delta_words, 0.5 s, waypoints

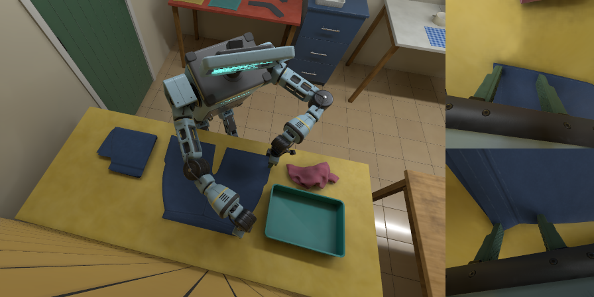R 115 1101 147, -1 100 0, 49 1 87, 55. L 308 1102 508, 0 100 1, -30 1 -95, 55. Base. Camera 1126, 2 88 47, 100 -3 0

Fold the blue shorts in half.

R down 8 tipaway 0 L down 8 B500500500
